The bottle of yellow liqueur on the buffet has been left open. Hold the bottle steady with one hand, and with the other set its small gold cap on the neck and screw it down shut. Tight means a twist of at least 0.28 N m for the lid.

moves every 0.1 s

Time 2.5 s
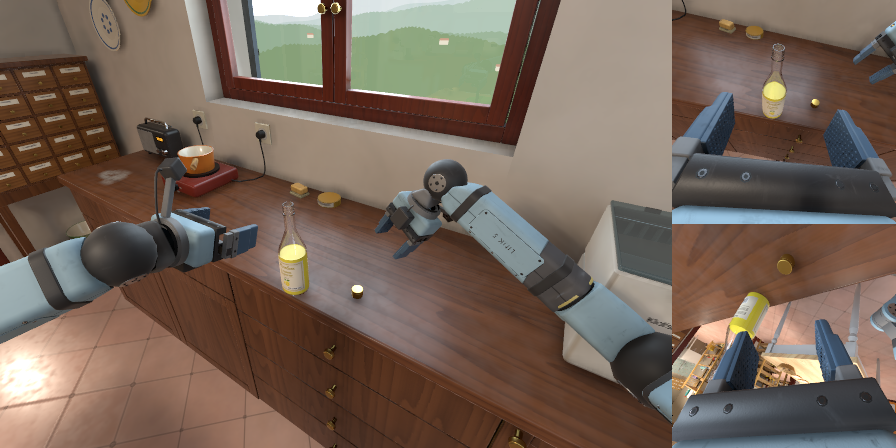C533 R532604391455588514549538421060e612602315 L457575365541534585589505455094e355577270

L495502499e497488502
Le497490501
hold
hold
hold
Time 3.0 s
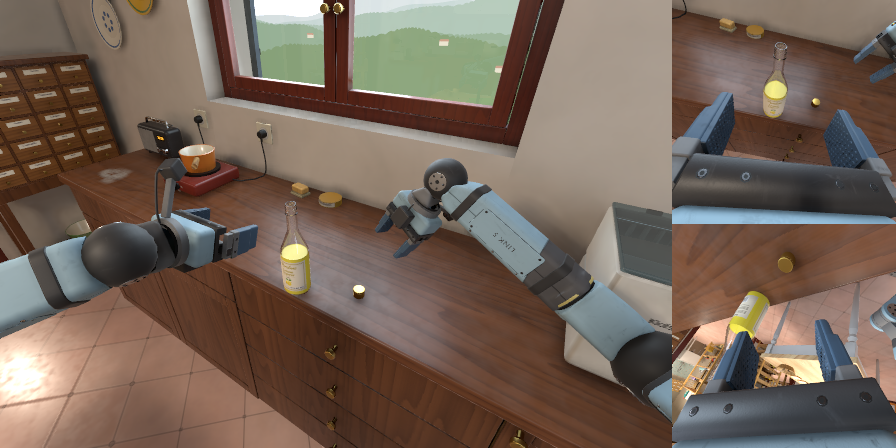C533 R533603392456588514549537421060e614601316 L458575365541534585589504455094e356573270

hold
R496504502500498498500 L502501506
R493509504501496496500 L505503515499500500500
R490516507501493493500 L511509525497499500500
R486521509501490490500 L514517533497498501500
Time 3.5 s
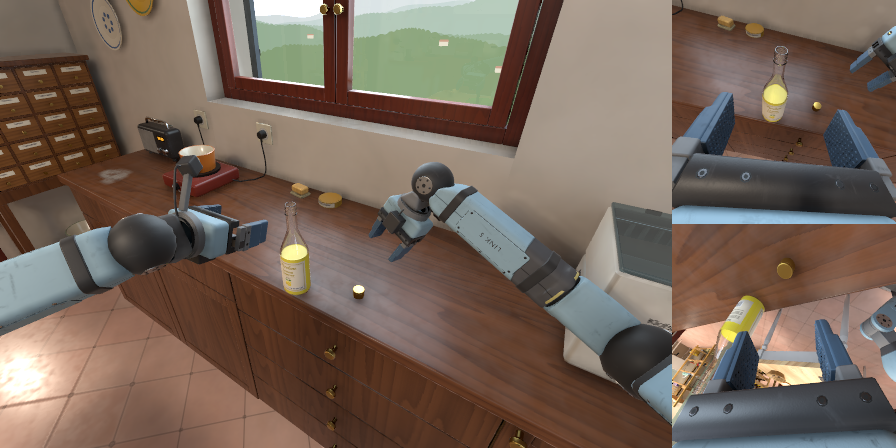C533 R529608394462592512559534426060e611600318 L461578373541536584589503455094e360573275

R484523509501488489500 L514526534497498501500
R485524509501488489500 L512533531496499500500
R487524508501488489500 L511538526497499500500
R487523507501487489500 L509542522497498501500
R489523507500487489500 L507545518497498501500
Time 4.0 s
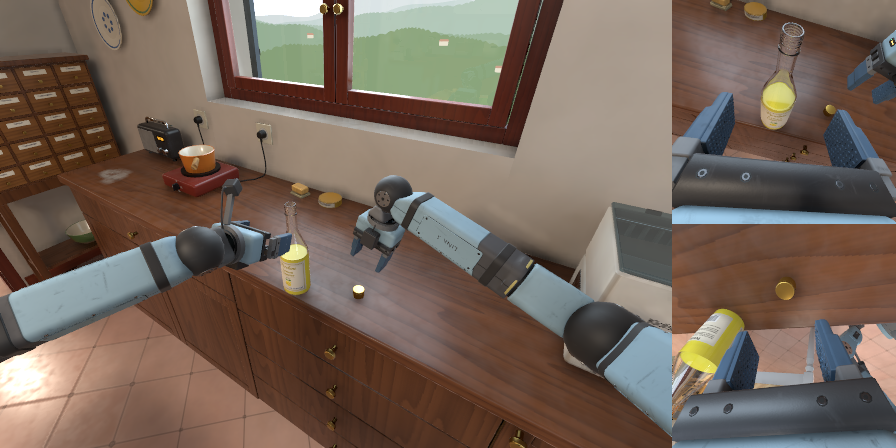C533 R521622398480598506580520444060e600597325 L467598388538542583591502458094e373579285

R491523506499487489500e478496509 L506546515497499500500e519523503
R492522505499487489500e478497507 L505548511497499500500
R493523504498488489500 L503547508498499501500
R495524503498490492500 L502543505498499501500
R496524503499493495500 L502537503498499500500
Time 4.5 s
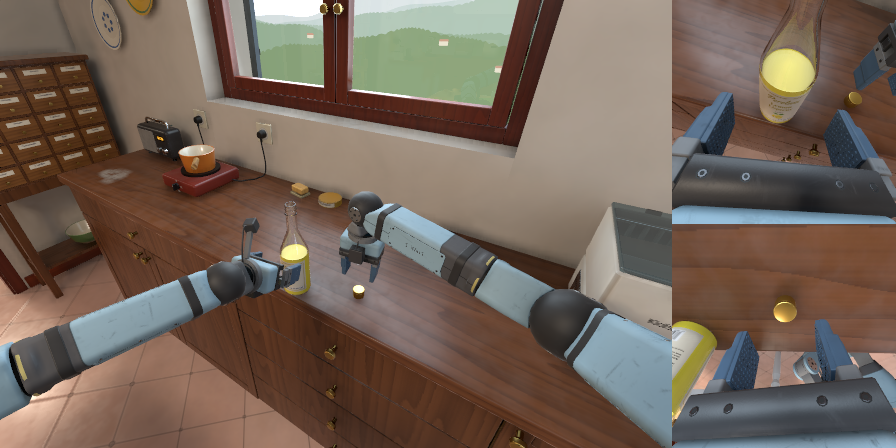C533 R518635401498600500593502463060e588594329 L470623393536546581591500459094e382591285

R498520502500496497500 L500526501
R498514500 L500515500
R499507499500500500500 L500507499
hold
hold
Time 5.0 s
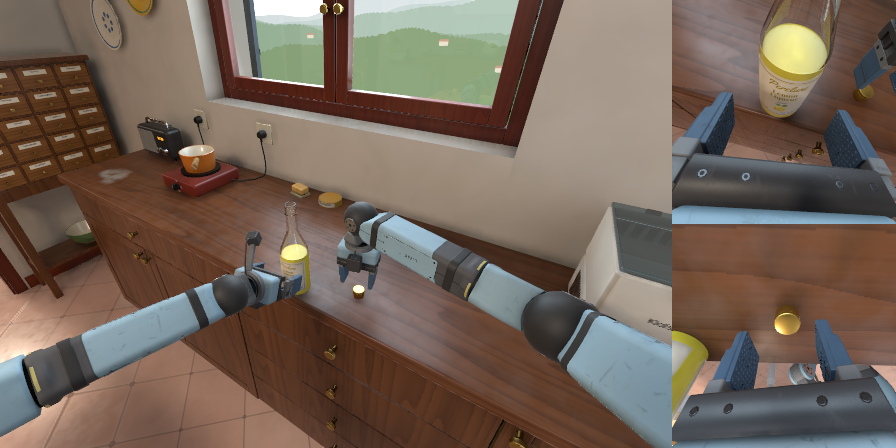C533 R517640401500600500594500465060e586595328 L470629394536546581592500460094e384595284

R501509500 L504504508501499500500
R502518499 L509508517503500499500
R502523499 L512511522504500498500
R501521500 L512512525504500498500
R500515500 L511512523
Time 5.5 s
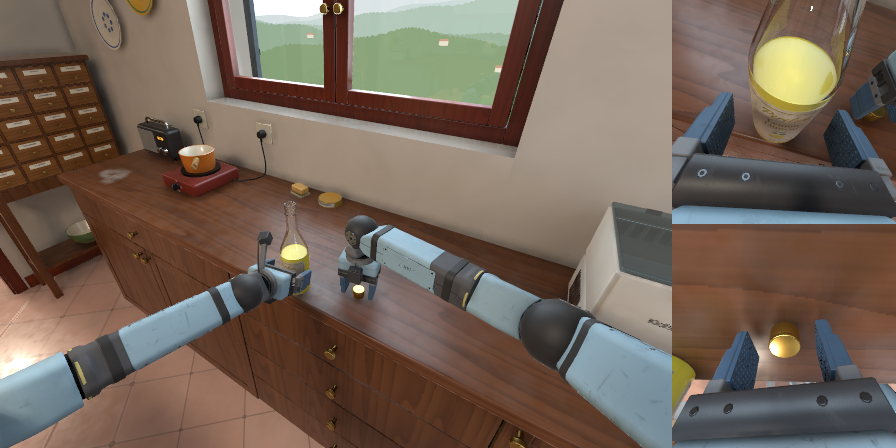C533 R518650401500600500594500465060e585598327 L475634404537541583592500460094e395598288

R500509500 L509509520
R500505500 L506506514
L504504508
L501502504
hold
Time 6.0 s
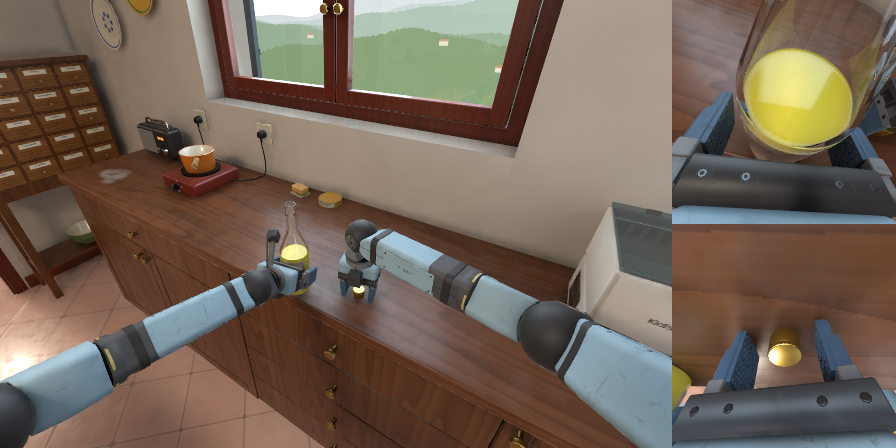C533 R518652401500600500594500465060e584598327 L477637410537541584592500460094e402597292

L500500500
R500500500500500500460 L500500500500500500460
R500500500500500500460 L500500500500500500460
R500500500500500500460 L500500500500500500460
R500500500500500500461 L500500500500500500460
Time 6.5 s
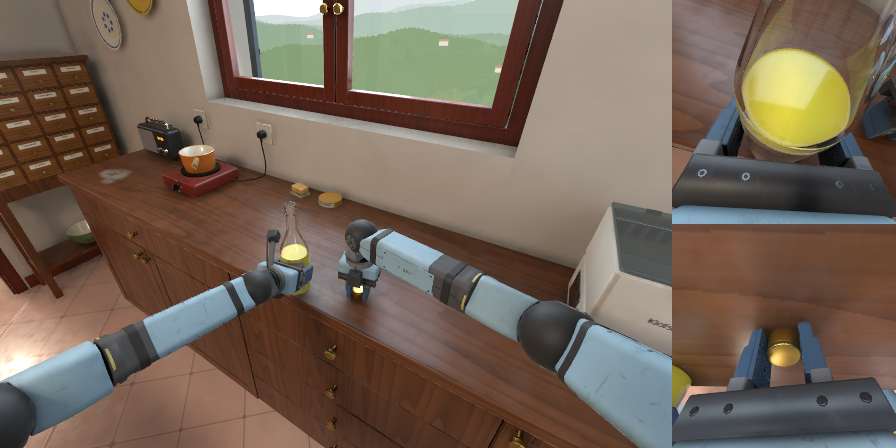C533 R518651401500600500594500465031e584598327 L477637410537541584592500460071e403597292

L500500500500500500490
L500500500500500500490
L500500500500500500490
hold
hold
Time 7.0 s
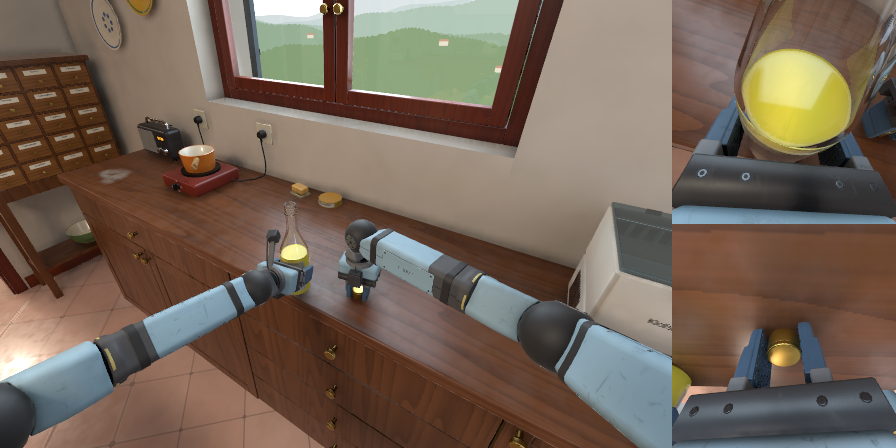C533 R518652401500600500594500465031e584598327 L477637410537541584592500460071e403597292

hold
hold
R500491500e500500500
R499479500e502497502
R498463500500498500500
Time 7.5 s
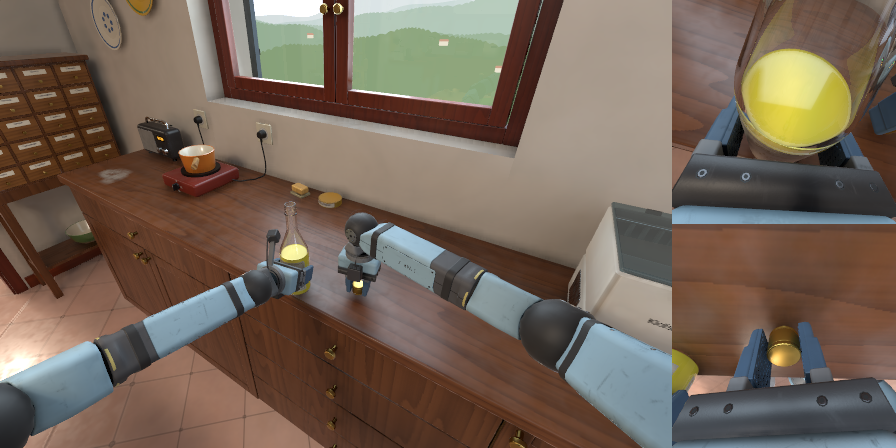C533 R517645401500600500594500465031e585598327 L477637410537541584592500460071e403597292

R497449500500496500500
R496441501500494500500
R493440501499493500500e498477512
R490440502499492500500e492476512
R487440503500492500500e489473513
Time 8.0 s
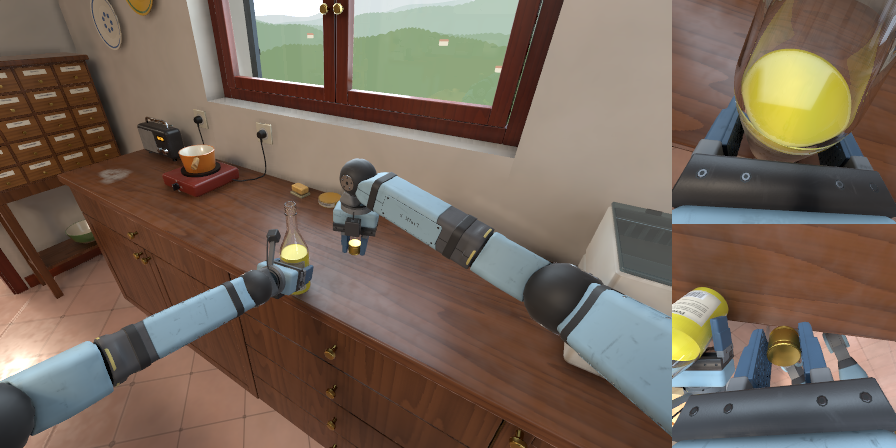C533 R513612401499600500598501478031e586586333 L477637410537541584592500460071e403597292

R483441503500492500500
R478443504500491500500e482459516
R470448506500489499500e477449516
R463453508500488500500e468452512
R454466509500487500500
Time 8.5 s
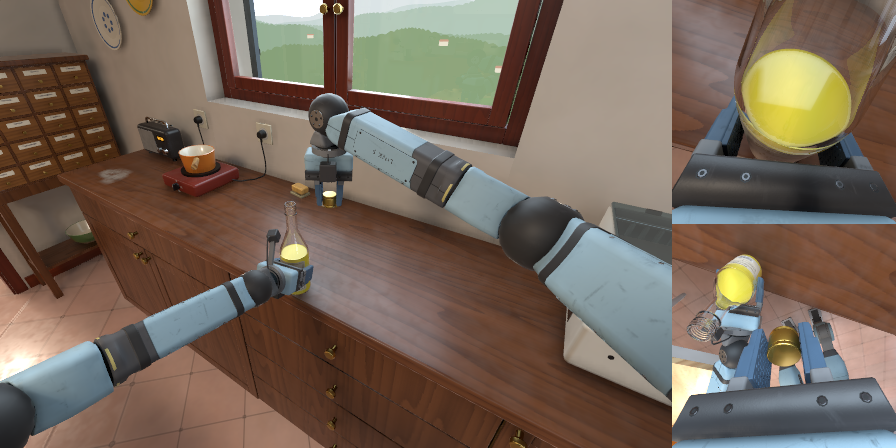C533 R497583405500600500600500498031e573562341 L477637410537541584592500460071e403597292

R449480509500487500500
R454496508501490500500
R464508507501493500500 L500500500
R478512505
R488510503
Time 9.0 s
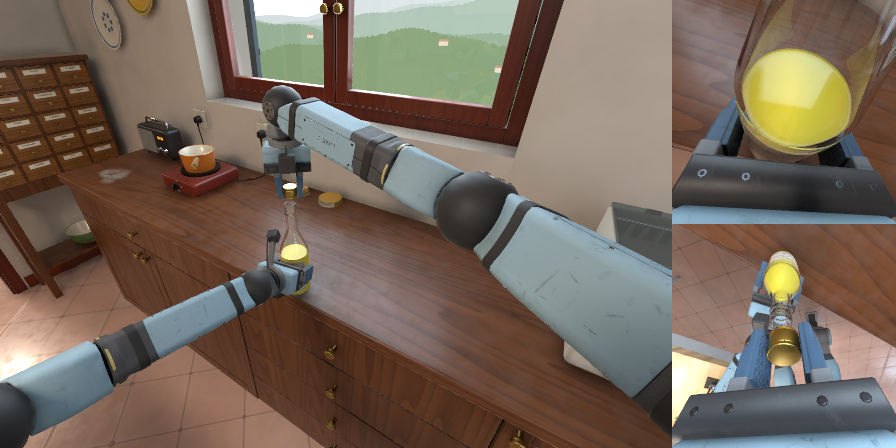C533 R478583408500600500599500512031e549552339 L477637410537541584592500460071e403597292

R495506502
hold
hold
hold
hold
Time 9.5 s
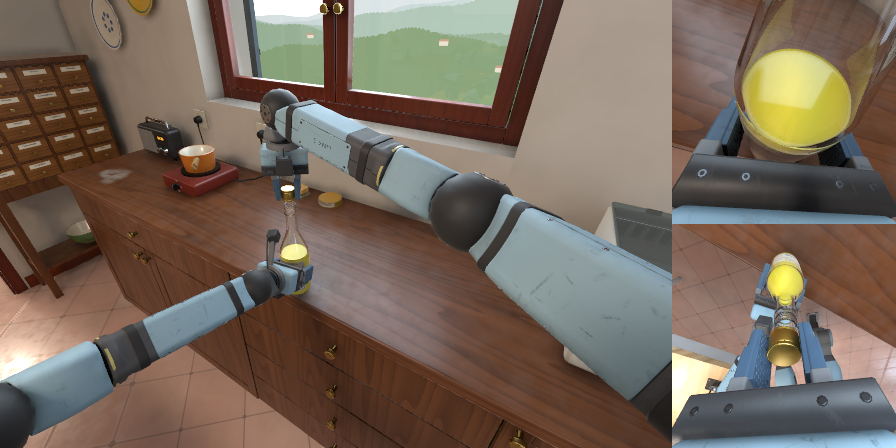C533 R477584408500600500599500512031e546553338 L477637410537541584592500460071e402597292

R501505500500499500500
R502509500
R502510501
R501509500
R500508500
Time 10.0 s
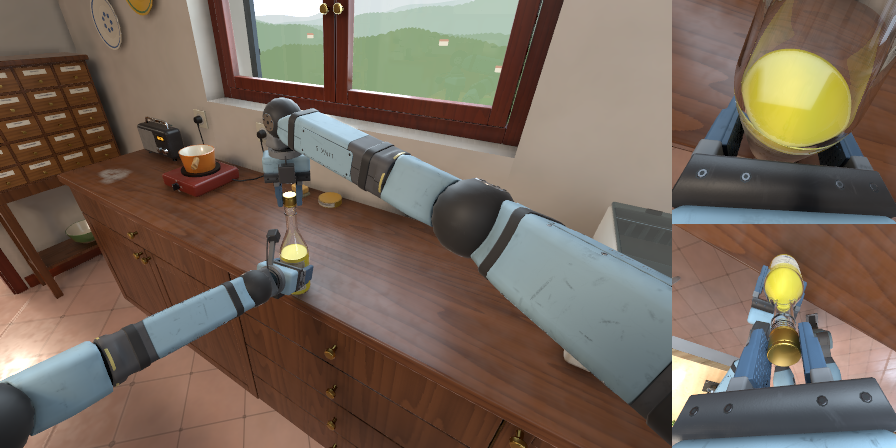C533 R477588408500600500599500513031e547555339 L477637410537541584592500460071e402597292

R500506500
R500505500
hold
hold
R500503501
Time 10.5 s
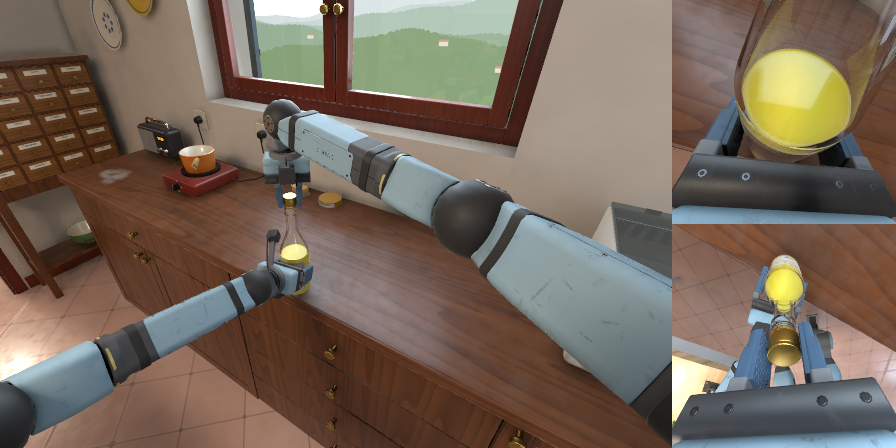C533 R477588409500600501599500513031e548555339 L477637410537541584592500460071e403597293

R499502501
R499501501
R499499499
hold
R501500499
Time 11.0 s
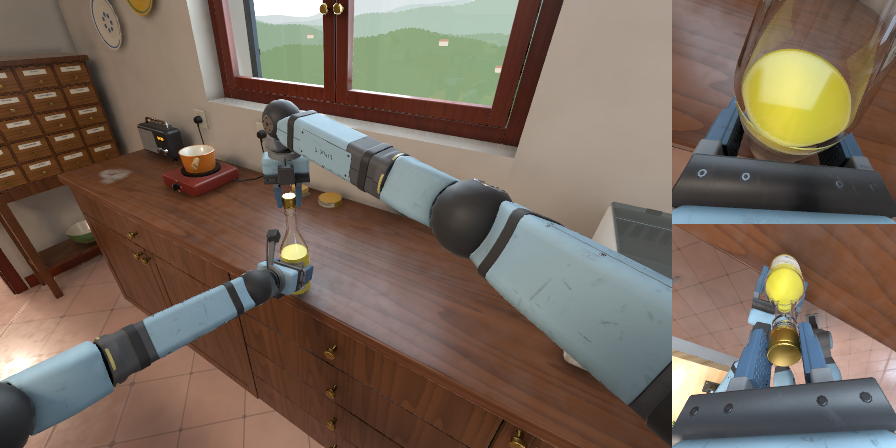C533 R477588408500600500599500513031e547555338 L477637410537541584592500460071e402597292

R502500500
hold
R501500501
hold
R499500501
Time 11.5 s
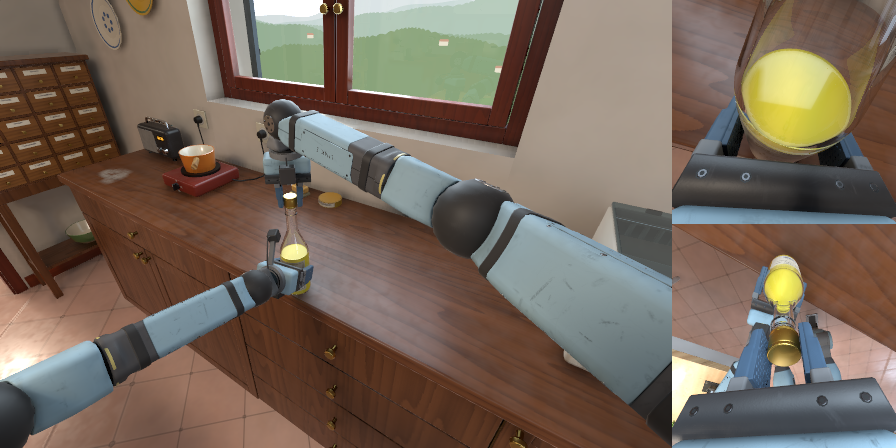C533 R477589409500600500599500513031e548555339 L477637410537541584592500460071e403597292

hold
R499502500
R500504499
hold
hold
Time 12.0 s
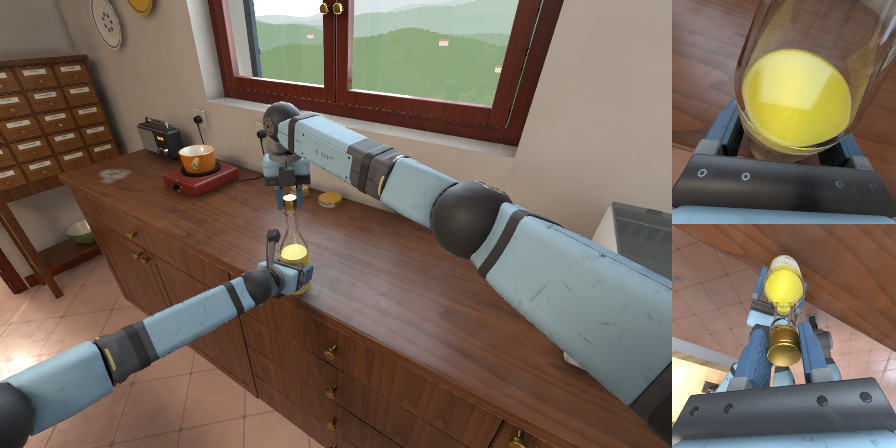C533 R477590409500600500599500513031e547556338 L477637410537541584592500460071e402597292

hold
R500504500
R500507500
R500507500
R500505500500504500500
